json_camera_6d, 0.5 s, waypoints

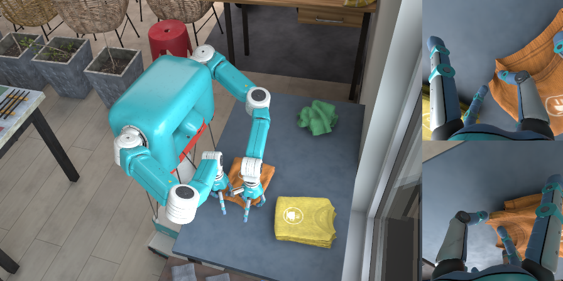R 42 219 1606, 18 68 71, 98 -20 -5, 27, tips 0 -21 123, 96 0 109, 0 20 123, -96 0 109. L 163 246 1567, 9 71 70, -93 -20 32, 28, tips 0 21 123, 92 0 112, 0 -21 123, -92 0 112. Base. Camera 1369, -12 -66 -74
{"right": {"position": [0.042, 0.219, 1.606], "rotation": [-0.107, -0.704, 0.703, 0.978, -0.202, -0.054], "gripper": 0.027, "thumb": [0.000, -0.021, 0.123], "index": [0.096, 0.000, 0.109], "middle": [0.000, 0.020, 0.123], "ring": [-0.096, 0.000, 0.109]}, "left": {"position": [0.163, 0.246, 1.567], "rotation": [-0.369, 0.677, -0.637, -0.925, -0.203, 0.320], "gripper": 0.028, "thumb": [0.000, 0.021, 0.123], "index": [0.092, 0.000, 0.112], "middle": [0.000, -0.021, 0.123], "ring": [-0.092, 0.000, 0.112]}, "base": [0.000, 0.000, 0.000]}

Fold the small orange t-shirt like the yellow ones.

{"right": {"position": [0.046, 0.222, 1.618], "rotation": [-0.110, -0.714, 0.691, 0.980, -0.193, -0.044], "gripper": 0.028, "thumb": [0.000, -0.021, 0.123], "index": [0.096, 0.000, 0.109], "middle": [0.000, 0.020, 0.123], "ring": [-0.097, 0.000, 0.109]}, "left": {"position": [0.166, 0.250, 1.575], "rotation": [-0.367, 0.689, -0.625, -0.926, -0.204, 0.318], "gripper": 0.029, "thumb": [0.000, 0.021, 0.123], "index": [0.096, 0.000, 0.109], "middle": [0.000, -0.021, 0.123], "ring": [-0.096, 0.000, 0.108]}, "base": [0.000, 0.000, 0.000]}
